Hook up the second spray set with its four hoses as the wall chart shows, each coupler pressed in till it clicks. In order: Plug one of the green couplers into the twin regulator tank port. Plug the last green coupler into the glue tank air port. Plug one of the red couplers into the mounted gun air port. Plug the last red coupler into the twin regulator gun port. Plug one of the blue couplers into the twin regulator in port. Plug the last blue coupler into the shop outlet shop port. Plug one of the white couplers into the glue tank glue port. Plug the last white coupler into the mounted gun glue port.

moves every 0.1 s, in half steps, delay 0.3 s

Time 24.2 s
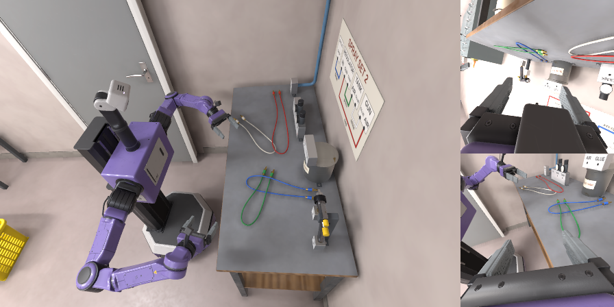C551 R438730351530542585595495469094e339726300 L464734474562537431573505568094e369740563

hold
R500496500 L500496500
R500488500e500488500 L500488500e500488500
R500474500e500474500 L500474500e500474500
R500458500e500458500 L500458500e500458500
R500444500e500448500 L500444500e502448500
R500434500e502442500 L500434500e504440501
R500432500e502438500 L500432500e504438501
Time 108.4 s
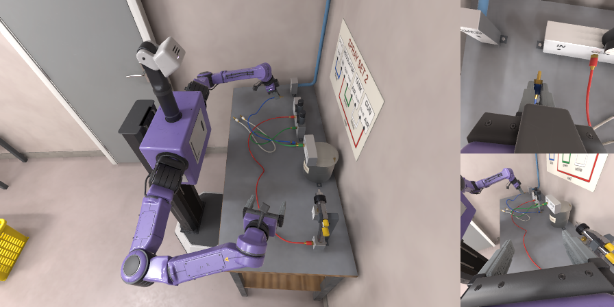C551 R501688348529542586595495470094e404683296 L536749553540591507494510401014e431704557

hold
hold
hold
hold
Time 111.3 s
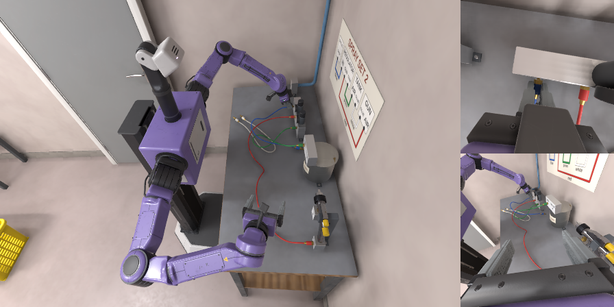C551 R501688348529542586595495470094e404683296 L553757541539592507494511401014e462664554

hold
hold
hold
hold
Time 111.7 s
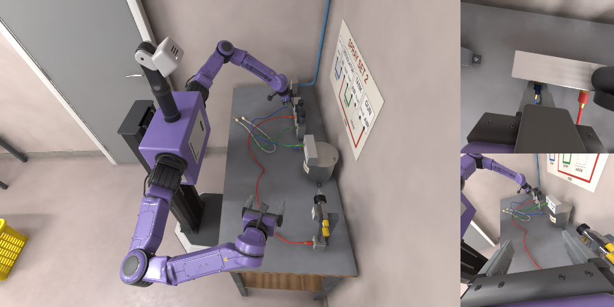C551 R500688348529542586595495470094e404683296 L554757541538592508494511401014e464663552

L510500501
L500500502
L496500500
L494500499
L494500499
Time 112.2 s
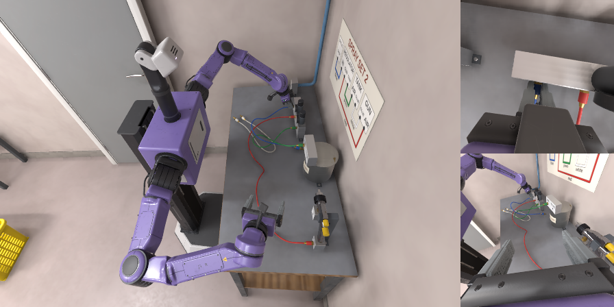C551 R501688348529542586595495470094e404683296 L554757541538592508494511401014e464663552

R500500500 L494500499
L494500499
hold
hold
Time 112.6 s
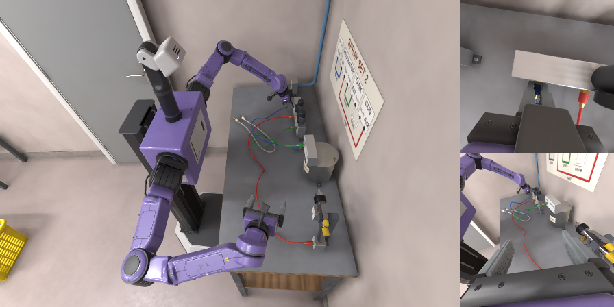C551 R501688348529542586595496470094e403683296 L554757541540591508494511401014e462664554

L492500501
L492500501
L494500501500500502518
hold
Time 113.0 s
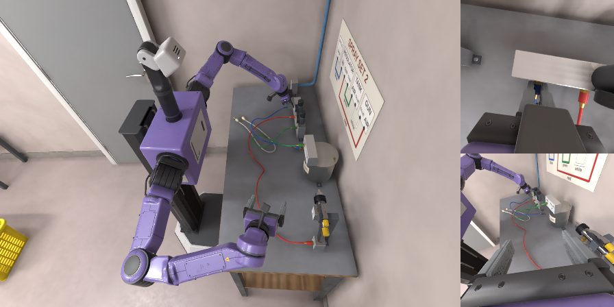C551 R502688348529542586595496470094e404683296 L554757541540591507494511401014e461664554

L498498500
L504498498
R500500498 L500492498
L488474497
L469450495500502500500e435538534
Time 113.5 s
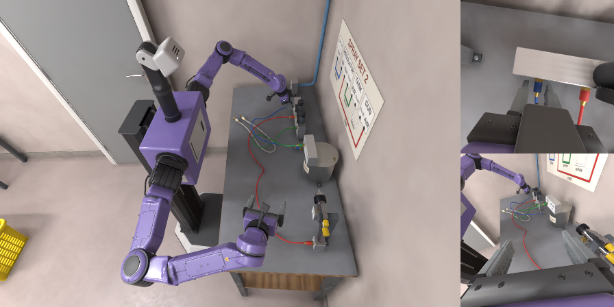C551 R501688348529542586595495470094e404683296 L553757541539592508494511401032e461664554

L451428487498506502500e394606548
L435412474496514504500e383662541
L418398458495526507500e391670520
L401388449493538511500e408634503
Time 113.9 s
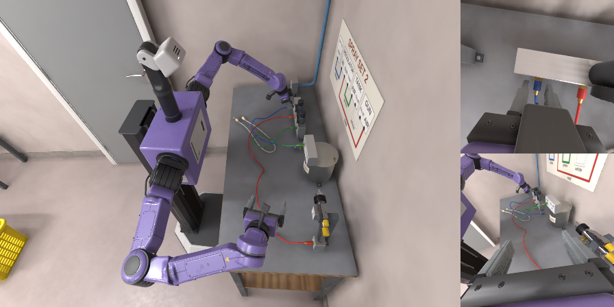C551 R501688347529542586595496470094e404683296 L550753541539592507494511401032e453669558

L384390439493552515500e429592493
L376404425494562521500
R500500500 L377430413494570525500
L383454407494576527500
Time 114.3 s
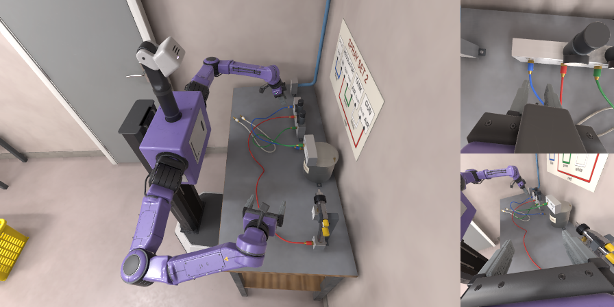C551 R501688348529542586595495470094e403683296 L540739535537593500482507402032e440690561

L389476406497578528500
L395490405499578528500
L401500407501578528500
L409508406503578528500
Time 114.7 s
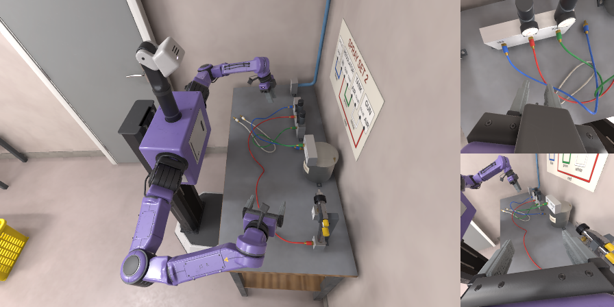C551 R501688348529542586595495470094e404683296 L521726522525596486449500414032e433696560

L417516409505578528500
L429524412509576527500
L442530421508570523500
L455532430510562519500
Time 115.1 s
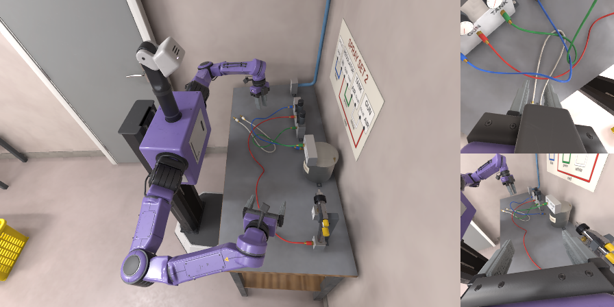C551 R501688348529542586595495470094e404683296 L505725507503598480419491442032e434692561

L471528445507550515500
L482522461505536510500
L490514479503522506500
hold
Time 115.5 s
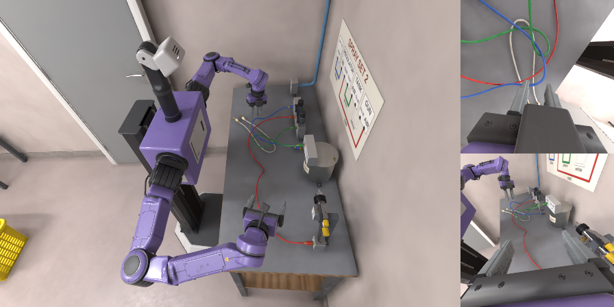C551 R501688348529542586595495470094e404683296 L496729494484598488405481476032e445678561

hold
hold
hold
L496516496
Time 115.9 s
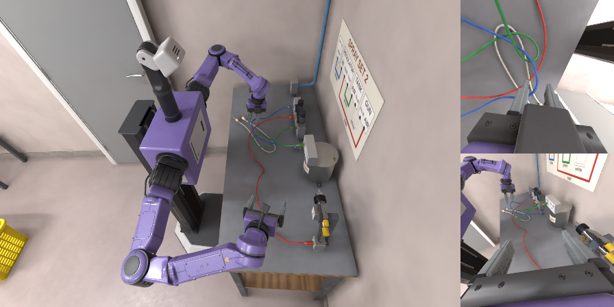C551 R501688348529542586595495470094e404683296 L493732489478597493403478492032e453670558

L494532497
L487548495
L488554497
L488554497
